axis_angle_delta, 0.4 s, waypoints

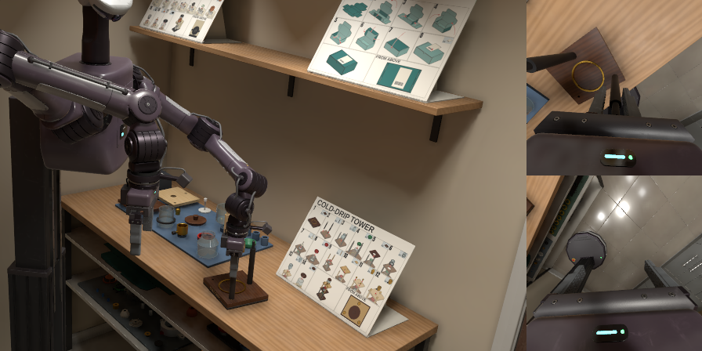R 269 -397 415, 0 0 -100, 0 -100 0, 110. L 463 39 121, 0 0 -100, -5 -100 0, 29. Base. Camera 502 -1574 997, 1 94 -33, 99 2 10

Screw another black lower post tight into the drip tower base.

right position: 0.0 0.0 0.0; rotation: -0.69 -0.72 -0.03 0.1
left position: -0.1 0.0 0.0; rotation: 0.01 -0.04 1.00 6.4; gripper: 0.0
base: 0.0 0.0 0.0
